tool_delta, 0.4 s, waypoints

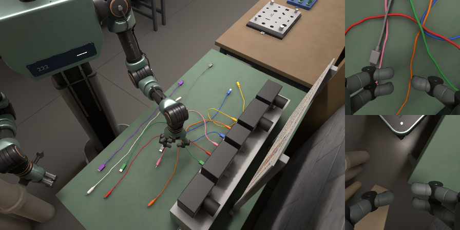R -523 867 281, 0 100 0, 99 0 -16, 21, tips 0 -20 130, 12 18 130, -12 19 131. L -7 890 453, -4 100 -2, 99 4 -15, 21, tips 0 19 130, 12 -19 130, -12 -19 131. Base. Camera 954, -1 82 57, 100 2 0

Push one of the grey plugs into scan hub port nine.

R500500500500500500500t500500500i500500500m500500500 L514445517503502541501t500500500i500500500m500500500 B500500500
